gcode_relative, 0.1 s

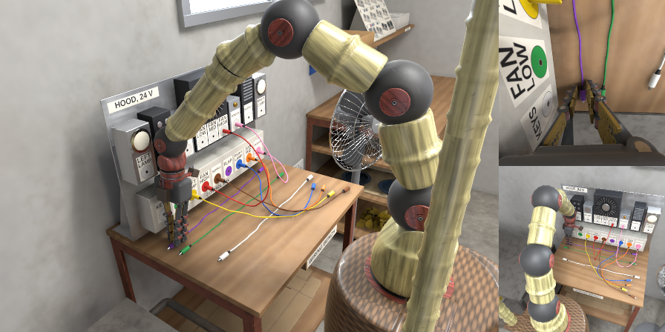R 614 146 27, 1 12 -99, -100 -6 -2, 20. Camera -63 692 679, 53 -71 -47, -81 -58 -4

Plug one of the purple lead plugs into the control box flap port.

G91 G1 X0.3 Y0.4 Z-2.2
